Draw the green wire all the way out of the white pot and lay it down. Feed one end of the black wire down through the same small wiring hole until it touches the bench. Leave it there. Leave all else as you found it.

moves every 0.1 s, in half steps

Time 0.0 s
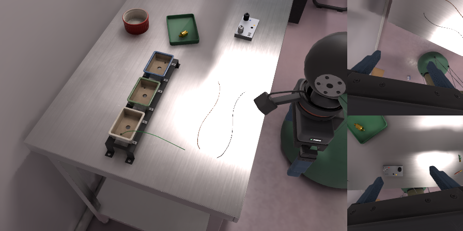C556 R547634481500600500517500599111e593597598 L553633319500600500517500599110e654632266

R503498501 L503496501500500500460
L491498505500502500460
L472502512500502500460
L444506520500504500464
L420510526500506500500
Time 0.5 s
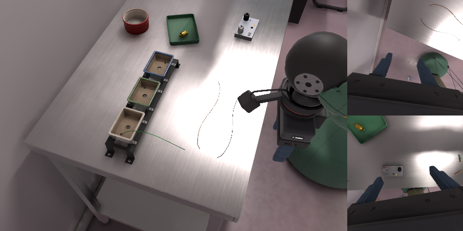C556 R547634481500600500517500599111e592597598 L545634322500600500519500598055e650628267

L407512531498508501500
L405512532499508503500
L403512533501510502500
L407514531501510502500
L403512533501508502500
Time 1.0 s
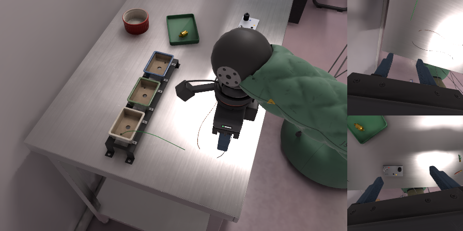C556 R547634481500600500517500599111e592597598 L521639329501600500526500596055e633611273

L403512533499508503500
L403512533499508503500
L405514532501508502500e418432557
L416510528501508502500e425440557
L435504521
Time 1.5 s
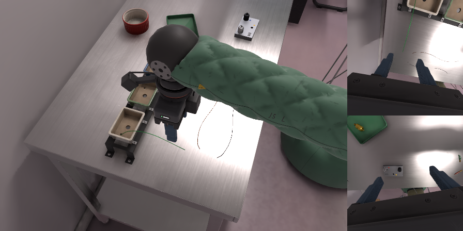C556 R547634481500600500517500599111e593597598 L497643336501600500533500594055e614594285

L462502514499504503500
L485498505
L499496503
hold
hold
hold
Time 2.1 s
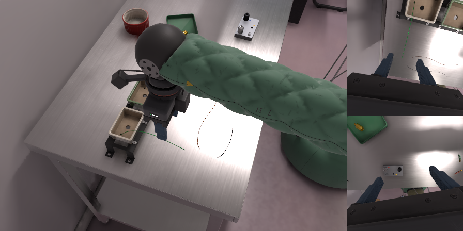C556 R547634481500600500517500599111e593597598 L493644337500600500534500594055e610592288

hold
L505492502
hold
hold
hold
L493510505500500500480
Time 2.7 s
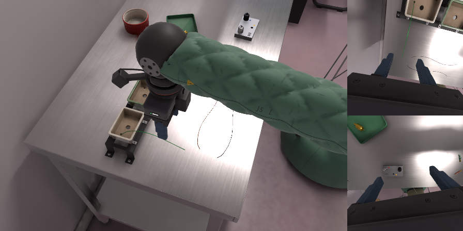C556 R547634481500600500517500599111e593597598 L493643338500600500534500594055e610592288

L481524507
L470542511
L464552513e453484536
L464552513500500500500e452484538
L472540510e458494532
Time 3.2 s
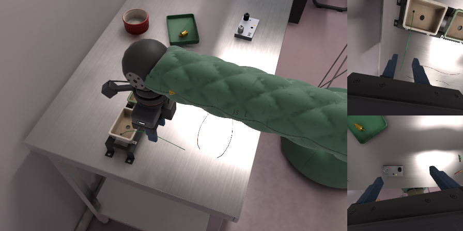C556 R547634481500600500517500599111e592597598 L485654340500600500534500594035e603590293

L481530507
L487518505
L494506502
hold
hold
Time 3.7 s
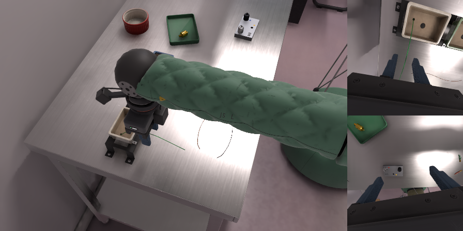C556 R547634481500600500517500599111e593597598 L482659341500600500534500594035e600590295

hold
L503496501500498500465
hold
L503496501500500500500
hold
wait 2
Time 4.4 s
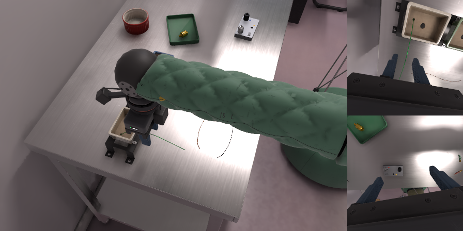C556 R547634481500600500517500599111e593597598 L482659341500600500534500594025e600590295

hold
hold
hold
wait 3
L508486499
L516474496
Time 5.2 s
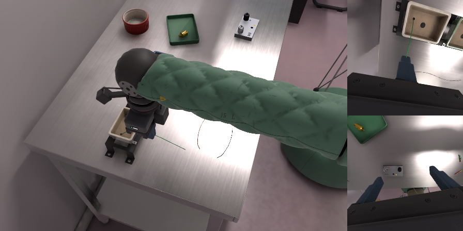C556 R547634481500600500517500599111e593597598 L483658340500600500534500594000e601590295

L525460493
L531452491
L533450492501500502500
L531452491502500506500
L525454493505500515500
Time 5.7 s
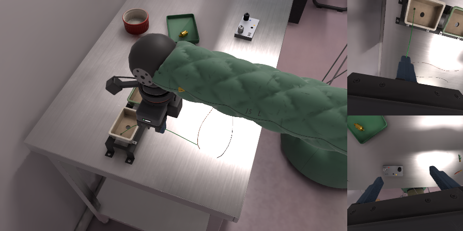C556 R547634481500600500517500599111e593597598 L490647338497600501534500594000e608589290

L520454495509500524500
L516458496511500530500
L514458497513500531500
L512464498512500528500
L510472499507500521500
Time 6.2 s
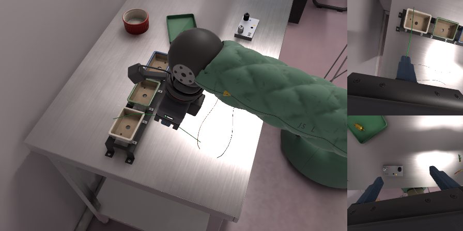C556 R547634481500600500517500599111e593597598 L492639337475596510534499594000e622597280

L507484502504500511500
hold
hold
hold
hold
hold
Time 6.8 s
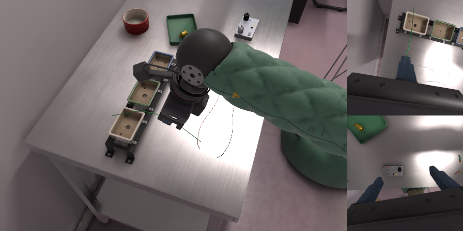C556 R547634481500600500517500599111e592597598 L493637337470595511534499594000e625599278

L503496501
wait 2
L515510495489500506500
L529526487478500510500
L542542481468500511500e520532484
L546546479464500513500e522536484
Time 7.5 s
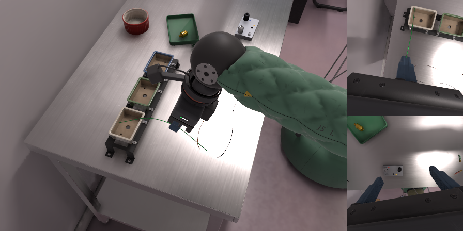C556 R547634481500600500517500599111e593597598 L496641335466594502534510594000e628603276

L549552478462500514500e524540483
L549552478462500514500
L548556479462500514500
L540558481462500514500
L531560487462500514500
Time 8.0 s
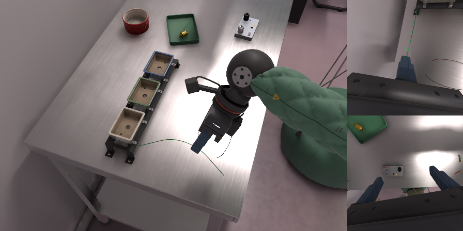C556 R547634481500600500517500599111e592597598 L509657329454583469530547583000e636615271

L520560491462500514500
L511556496468500511500
L504548501476500509500
L503534501483500506500
L503522501487500505500
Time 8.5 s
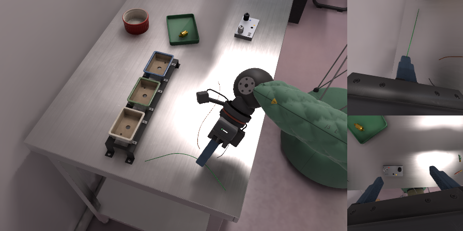C556 R547634481500600500517500599111e592597598 L511671327448570451525568569000e634615272

L503508501
hold
hold
hold
L503496501500500500524
hold
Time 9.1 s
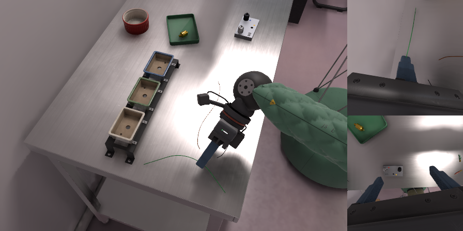C556 R547634481500600500517500599111e592597598 L511673327447567448524571566003e633615272

hold
hold
hold
hold
L506486511499504498500
L516470526501512491500e498498501
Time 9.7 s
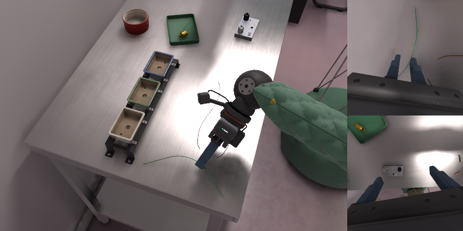C556 R547634481500600500517500599111e592597598 L512672328446567449526571566024e633615272

L522460539501520485500
L524464538501526480500
L523472534502528476500
L525480534503530473500
L524486532502530476500
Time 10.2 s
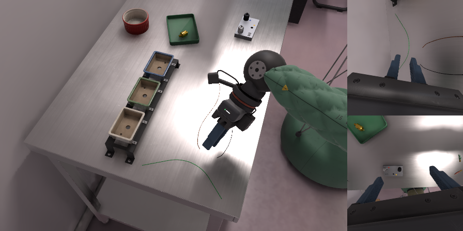C556 R547634481500600500517500599111e592597598 L518665338450579463554561557024e636615271

L523490528502530476500
L521492524502530476500
L521494522504530475500
L521496522504530475500
L521498522501530474500
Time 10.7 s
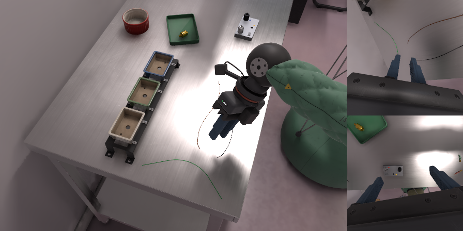C556 R547634481500600500517500599111e592597598 L522665344460589477579546540024e637615271

L523500524501532474500
L523502524502530476500
L525502523504530475500
L525502523503530473500e478482510
L526504525503532473500
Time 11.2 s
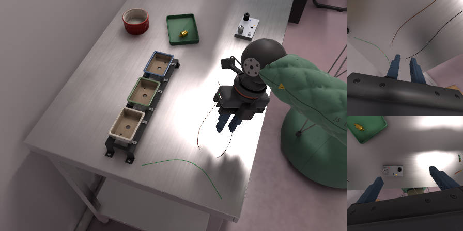C556 R547634481500600500517500599111e592597598 L528666349477597488595525517024e636612272

L526508525502530476500
L526506525502530476500
L528508524501530474500
L525506521503528478500
L521504516501524480500
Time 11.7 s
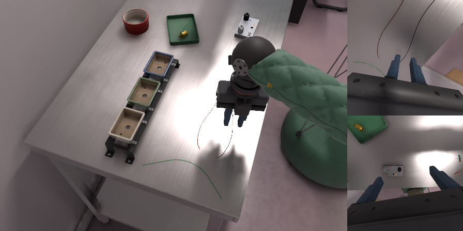C556 R547634481500600500517500599111e592597598 L534669355495600494600505491024e631608274

L514502510502516487500
hold
hold
hold
L503510508502500499486
L505524513506500498500
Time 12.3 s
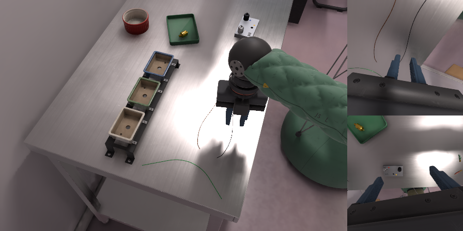C556 R547634481500600500517500599111e592597598 L535670356499600495599500486024e629606275

L506538517508500499500
L505542515508500499500
L504538511
L502524506
L503514503
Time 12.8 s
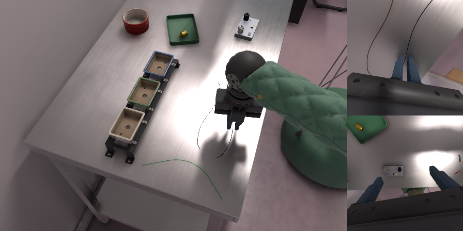C556 R547634481500600500517500599111e592597598 L535680359500600499599500486010e628607275

L503508501
L503504501e489502504
L503502501
hold
hold
L503500501500500500497
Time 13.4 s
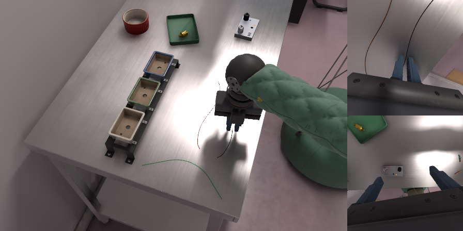C556 R547634481500600500517500599111e592597598 L535682359500600500599500486010e628609275

hold
hold
hold
L503500501500500500497
hold
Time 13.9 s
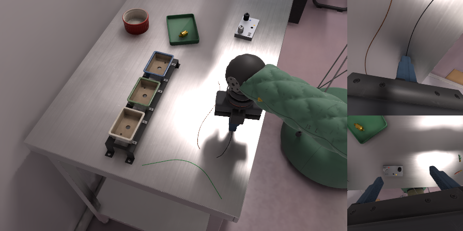C556 R547634481500600500517500599111e592597598 L535682359500600500599500486000e628609275

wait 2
L497486503504496501500
L489468506509492501500
L479442507513486502500
L474424509518480502500
L470418511520478501500
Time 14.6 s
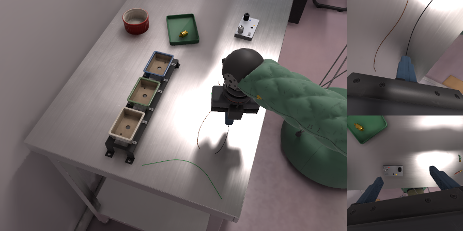C556 R547634481500600500517500599111e592597598 L531672360499600509600502496000e629608275

L474424509518480502500
L483452506511488502500
L495478504
hold
L503496501500500500500
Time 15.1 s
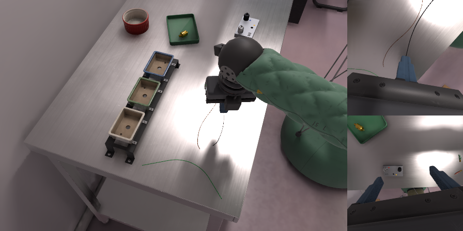C556 R547634481500600500517500599111e592597598 L527662361497598518600503505000e630606275

hold
L501496502500498500500
L485490505506492500500
L467482508513486502500e480492509
L448472508520480501500
L438468510522474503500
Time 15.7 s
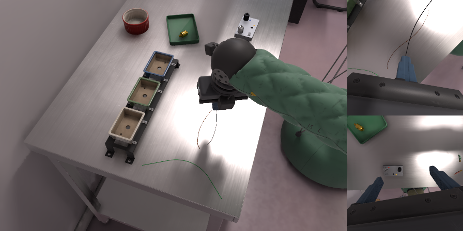C556 R547634481500600500517500599111e592597598 L521660362495597525599502514000e628605276

L429462510527470503500
L431464508527470503500
L431466503527470503500
L432464501525470506500
L432464501525470506500
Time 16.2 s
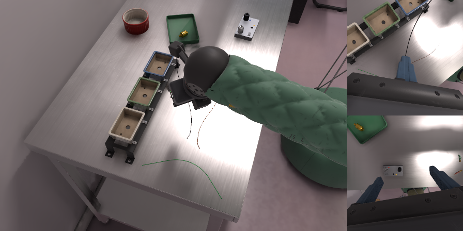C556 R547634481500600500517500599111e592597598 L502652363483588543592498540000e623601278

L434464500527472503500e473496514
L433466496527472503500e471498515
L432466495527470503500e473498514
L434466494527470505500e475498513
L438466493527470505500e475498513
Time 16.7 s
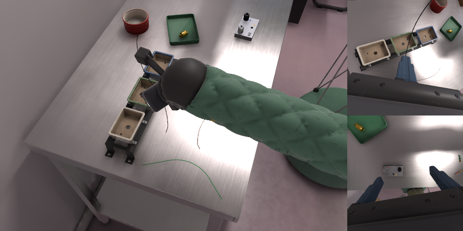C556 R547634481500600500517500599111e592597598 L485644362468576557579488560000e619601281

L440470487527470503500e476504511
L440470487525470504500
L442472487525470504500
L444472486527470503500
L443472484527470503500
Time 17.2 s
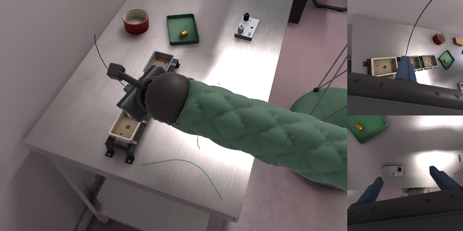C556 R547634481500600500517500599111e592597598 L469637358451562562561474575000e616601282

L443474482527470503500
L443476484525470504500
L443478482525470506500
L448488480527470505500
L464502477527472503500
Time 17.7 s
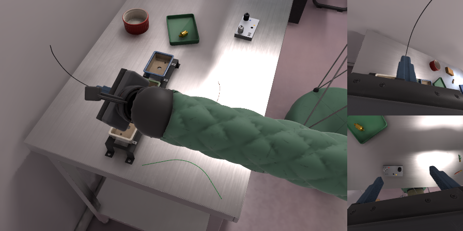C556 R547634481500600500517500599111e592597598 L455633354435547559544459580000e612601284

L481512477522476503500
L494520479516480503500
L503522484511486502500
L506518492507492502500
L504510494
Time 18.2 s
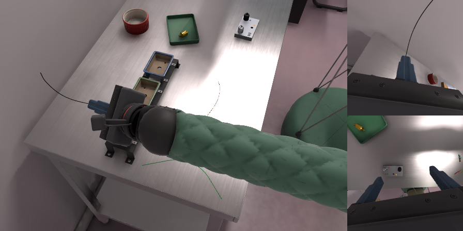C556 R547634481500600500517500599111e593597598 L451639348424537554530446579000e614605282

L504500499500498500500
hold
hold
hold
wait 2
L504494505
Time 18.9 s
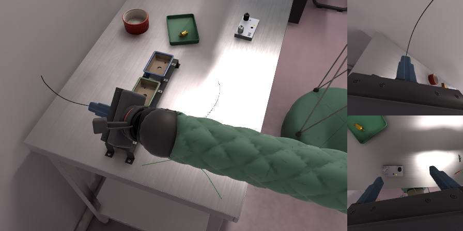C556 R547634481500600500517500599111e592597598 L451639348424537553529446579000e614605282

hold
hold
hold
L505506502
L505518502
L504524501
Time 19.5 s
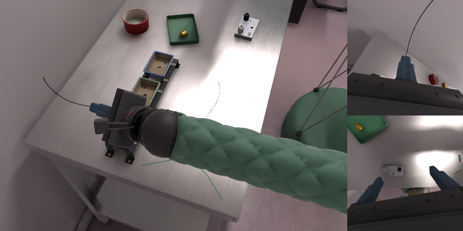C556 R547634481500600500517500599111e593597598 L451641348424537553529446579000e614606282

L504522501
L504516501
L504510501
L504504501
L504502501
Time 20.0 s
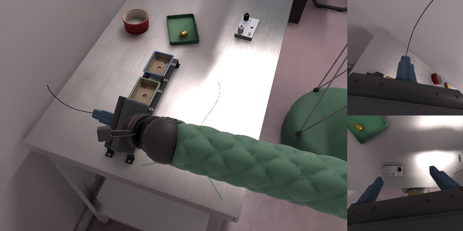C556 R547634481500600500517500599111e593597598 L451646348424537553529446579000e614608281

L504502501
L504504499
L504506499
L504506499
L503508497
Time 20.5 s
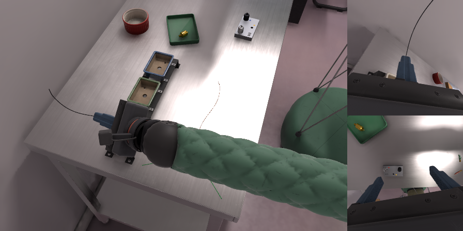C556 R547634481500600500517500599111e593597598 L451648347424537553529446579000e614610281

L505508496
L507512495
L509514497
L510518499
L511516500
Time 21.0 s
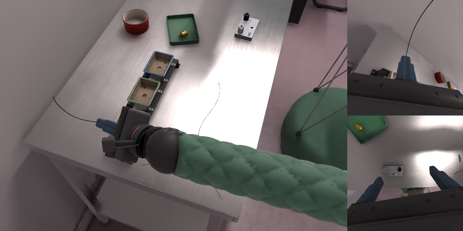C556 R547634481500600500517500599111e593597598 L452653346424537553529446579000e615612280

L511514500
L511512500
L509510501
L509506501
L507502502
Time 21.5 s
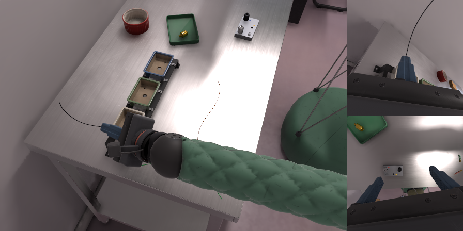C556 R547634481500600500517500599111e593597598 L454657345424537553529446579000e616614280

L507500502
L505498502
hold
hold
L503496501500500500531
hold
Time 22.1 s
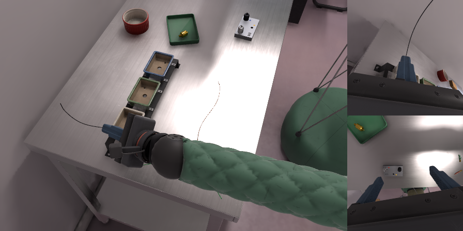C556 R547634481500600500517500599111e593597598 L455658345424537553529446579000e616615279

hold
hold
hold
hold
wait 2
L508490499
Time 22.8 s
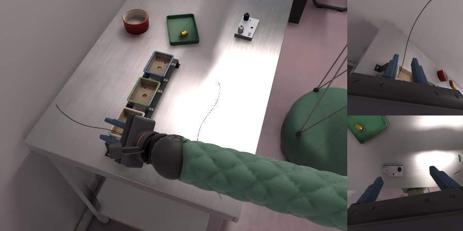C556 R547634481500600500517500599111e593597598 L454659345424537553529446579031e616615279

L515486495
L529480485
L542476474497500497500
L556472465493500492500
L565468457491500486500e544502480
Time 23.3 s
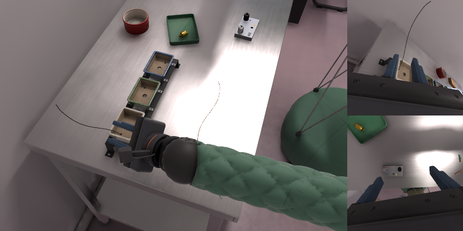C556 R547634481500600500517500599111e593597598 L460655341424538553529447580031e624614276

L567470457490500484500
L560476459490500484500
L542484474492500488500
L523490487
hold
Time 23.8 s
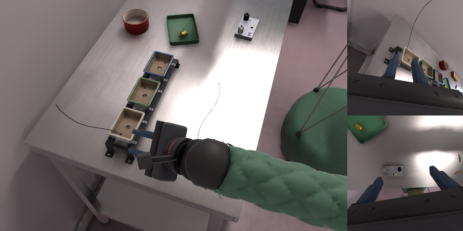C556 R547634481500600500517500599111e593597598 L474650332429551549522450584031e635618271

hold
L503496503
hold
hold
hold
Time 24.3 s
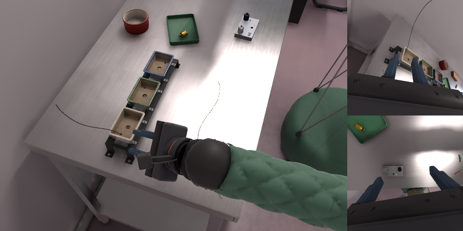C556 R547634481500600500517500599111e592597598 L474650332429551549522450584031e636618271

L503496503
hold
hold
hold
hold
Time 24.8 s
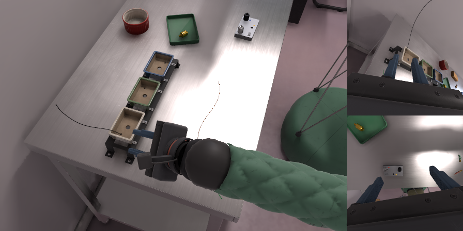C556 R547634481500600500517500599111e593597598 L474651332429551549522450584031e635618271

done
